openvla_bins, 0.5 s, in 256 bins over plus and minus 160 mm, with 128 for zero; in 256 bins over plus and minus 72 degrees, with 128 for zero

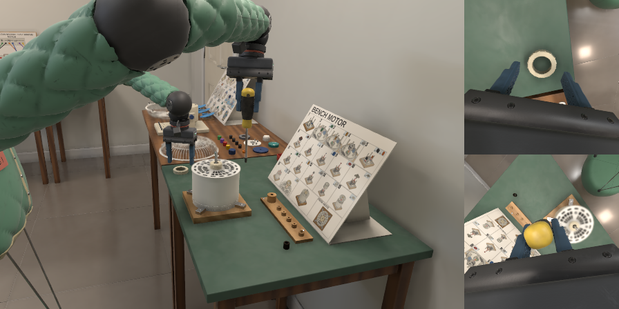R 39 -119 929, -7 99 8, -98 -8 17, 33. L -186 21 1334, -2 94 35, -98 -9 18, 72. Camera 540, 3 -94 -35

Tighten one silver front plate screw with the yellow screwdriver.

102 129 166 123 116 124 2 128 128 128 128 128 128 166
